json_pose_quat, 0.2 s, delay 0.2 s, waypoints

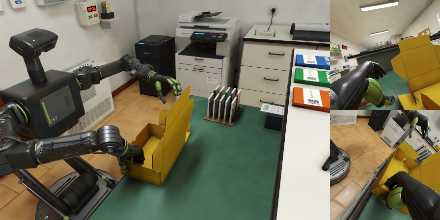R 547 -120 841, 1 -10 -99, -6 99 -10, 4, tips 17 38 123, 22 57 125, 4 57 124, -12 57 121, -27 57 109. L 549 246 956, 58 -46 -67, -77 -6 -63, 63, tips 15 -8 124, 21 -86 125, 4 -85 125, -13 -86 122, -27 -88 109. Base. Camera 966 -601 1460, -40 76 -52, 90 44 -5
{"right": {"position": [0.547, -0.120, 0.841], "rotation": [0.003, -0.028, 0.998, -0.052], "gripper": 0.004, "thumb": [0.017, 0.038, 0.123], "index": [0.022, 0.057, 0.125], "middle": [0.004, 0.057, 0.124], "ring": [-0.012, 0.057, 0.121], "little": [-0.027, 0.057, 0.109]}, "left": {"position": [0.549, 0.246, 0.956], "rotation": [0.070, -0.606, 0.683, -0.401], "gripper": 0.063, "thumb": [0.015, -0.008, 0.124], "index": [0.021, -0.086, 0.125], "middle": [0.004, -0.085, 0.125], "ring": [-0.013, -0.086, 0.122], "little": [-0.027, -0.088, 0.109]}, "base": [0.000, 0.000, 0.000]}

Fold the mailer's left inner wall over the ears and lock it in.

{"right": {"position": [0.546, -0.119, 0.835], "rotation": [0.001, -0.029, 0.998, -0.054], "gripper": 0.000, "thumb": [0.018, 0.069, 0.107], "index": [0.021, 0.043, 0.119], "middle": [0.004, 0.054, 0.123], "ring": [-0.012, 0.054, 0.120], "little": [-0.027, 0.056, 0.109]}, "left": {"position": [0.507, 0.256, 0.910], "rotation": [0.059, -0.680, 0.679, -0.269], "gripper": 0.062, "thumb": [0.014, -0.008, 0.124], "middle": [0.004, -0.084, 0.125], "ring": [-0.013, -0.085, 0.122], "little": [-0.027, -0.087, 0.109]}, "base": [0.000, 0.000, -0.001]}
